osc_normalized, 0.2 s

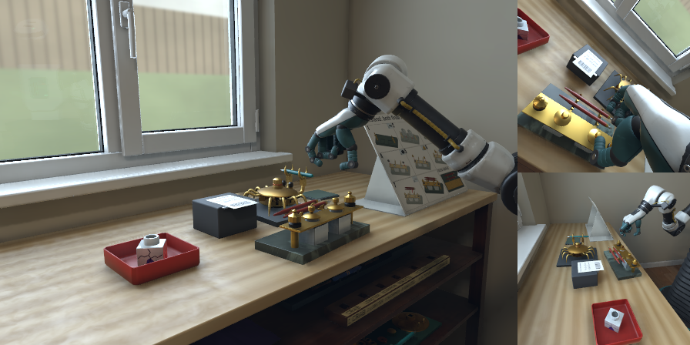R 538 -348 164, 3 -1 -100, 92 -38 3, 28, tips 16 17 106, 16 77 107, 7 44 74, -10 41 65, -21 38 58. Base. Camera 383 517 317, 34 -92 -18, -94 -34 -2

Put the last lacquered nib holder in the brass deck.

[-0.051, 0.021, 0.067, 0.013, 0.022, -0.001, 0.41, 0.000, 0.000, 0.000, 0.000, 0.000, 0.000, 0.000, 0.000, 0.000, 0.000, -0.007, 0.006, -0.001, 0.000, 0.006, 0.000, 0.000, 0.000]
